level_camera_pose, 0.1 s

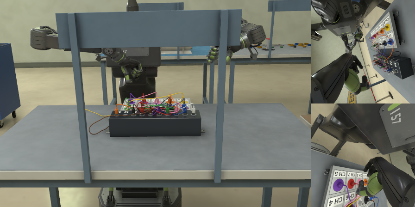R -109 381 1527, 33 93 -16, 51 -4 86, 17, tips 17 24 106, 17 69 108, 6 43 75, -10 40 67, -21 39 60. L 237 259 1327, -58 49 -65, 75 0 -67, 13, tips 18 -27 106, 17 -67 108, 6 -43 74, -10 -40 66, -22 -39 59. Base. Camera 530, -1 31 95, 100 2 0
R473595632533593484551496586017t500500500i500500500m500500500r500500500l500500500 L559565582442549435575500433013t500500500i500500500m500500500r500500500l500500500 B500500500

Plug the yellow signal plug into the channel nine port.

R459595632520598493553496584017t500499501i500499500l499500500 Li500499500m500500499
